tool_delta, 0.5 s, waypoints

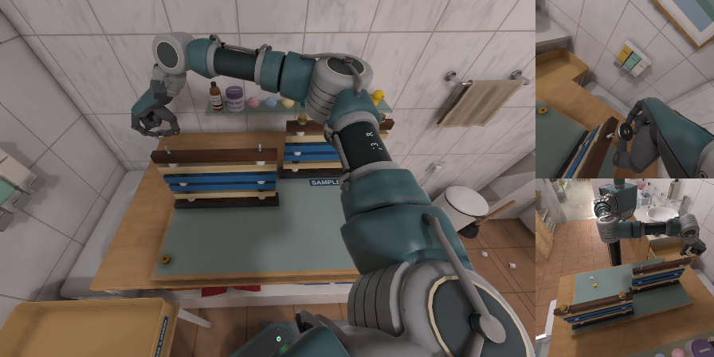R -284 343 437, 0 100 0, -100 0 -3, 17, tips 17 25 106, 17 69 108, 6 45 65, -10 41 58, -22 41 52. Base. Head -32 50. Camera 1517, 0 76 65, 100 0 0

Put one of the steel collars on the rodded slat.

R495507509500499501485t500504499i500496499m500500500r500500500l501500501 B500500500
